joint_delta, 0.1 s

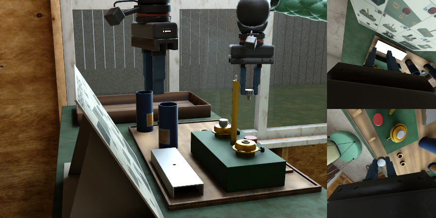R joints 103 12 -98 101 -79 83 -13, 664 183 185, 0 -1 -100, 98 19 0, 23. L joints 111 58 -107 84 101 -91 -118, 851 512 252, 0 0 -100, 61 -79 0, 29. Torso joints 614. Camera 690 1215 388, 19 -95 -24, -98 -20 -1

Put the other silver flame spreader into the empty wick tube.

R499444513462506508480494
